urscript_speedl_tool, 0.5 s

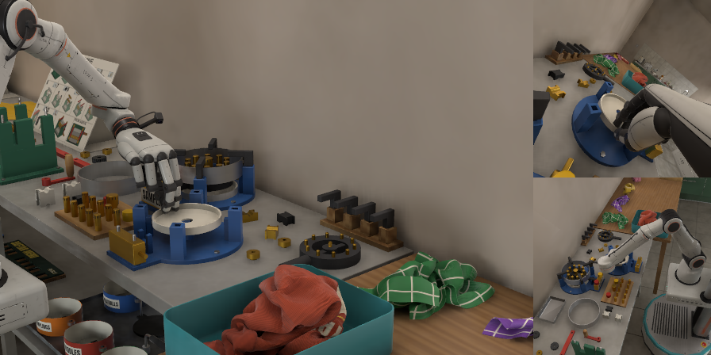R -238 641 1762, 19 95 -24, 58 -31 -76, 0, tips 21 57 175, 33 76 178, 8 77 178, -15 61 79, -31 59 72. Base. Camera 1513, 0 31 95, 100 1 0

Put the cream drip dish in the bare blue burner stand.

speedl(in_tool([0.006, -0.025, 0.062, -0.01, 0.02, 0.01]), a=5)
rq_move(255)
set_thumb([0.000, 0.000, 0.000])
set_index([0.000, 0.000, 0.000])
set_middle([0.000, 0.000, 0.000])
set_ring([0.000, 0.000, 0.000])
set_little([0.000, 0.000, 0.000])
set_base([0.000, 0.000, 0.000])
